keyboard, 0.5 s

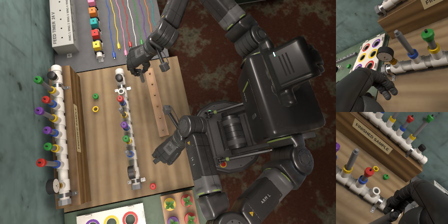R -107 815 403, 1 100 0, -98 1 -18, 8, tips 15 35 124, 24 58 125, 6 58 124, -10 42 56, -22 41 51. L -9 879 93, 0 100 0, 75 0 66, 40, tips 15 -19 124, 24 -74 125, 6 -75 126, -10 -40 66, -21 -39 59. Base. Camera 991, 0 96 28, 100 0 0

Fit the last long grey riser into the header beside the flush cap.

R> a69 f3 s28 x8
